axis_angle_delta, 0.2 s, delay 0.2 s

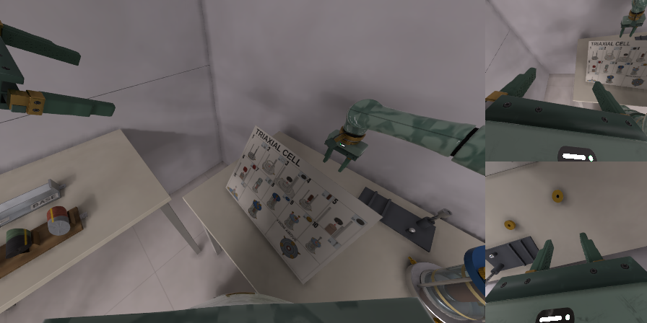R 516 -366 992, -1 -1 -100, 81 59 -1, 52. L 397 230 1346, 69 -45 -57, -71 -59 -39, 110. Base. Camera 122 -4 1447, 68 -3 -73, -4 -100 0

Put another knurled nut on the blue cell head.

right position: -2.5 3.0 -5.1; rotation: 0.01 0.01 1.00 47.3
left position: 0.0 0.0 0.0
base: 0.0 0.0 0.0
